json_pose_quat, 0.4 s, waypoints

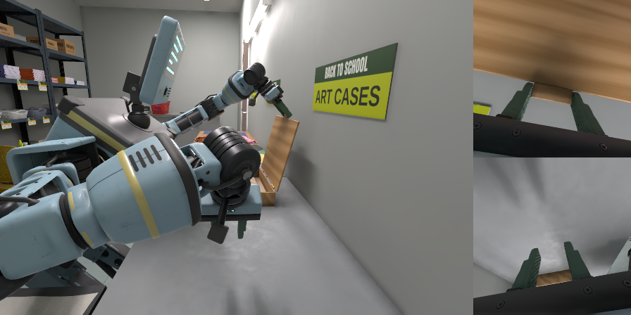R 468 -335 130, -4 47 -88, -100 -10 -1, 39. L 669 254 339, 67 8 -74, -11 99 0, 60. Base. Camera 495 -791 398, -3 97 -23, 100 3 2
{"right": {"position": [0.468, -0.335, 0.130], "rotation": [0.168, -0.720, 0.650, 0.177], "gripper": 0.039}, "left": {"position": [0.669, 0.254, 0.339], "rotation": [0.358, -0.053, 0.932, 0.021], "gripper": 0.060}, "base": [0.000, 0.000, 0.000]}

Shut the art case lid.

{"left": {"position": [0.629, 0.250, 0.344], "rotation": [0.337, -0.051, 0.940, 0.021], "gripper": 0.057}}
